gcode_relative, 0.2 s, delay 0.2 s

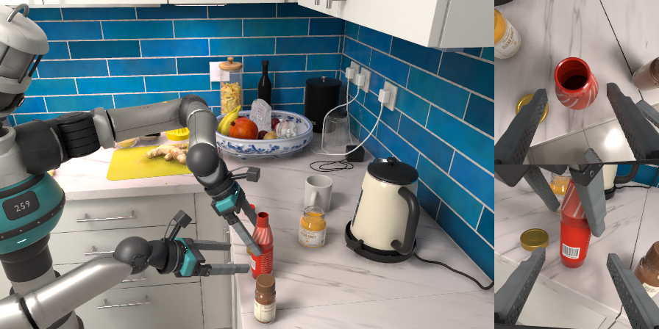R 446 259 997, 35 84 -41, 93 -38 1, 74. L 463 326 1015, 45 26 -85, 51 -86 0, 72. Camera 874 -238 1562, -55 70 -45, 79 62 0

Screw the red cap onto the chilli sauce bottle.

T1 G91 G1 X1.7 Y3.4 Z4.8
T2 G91 G1 X-40.4 Y-4.9 Z19.2 A-6.4 B7.9 C4.9 S71.7
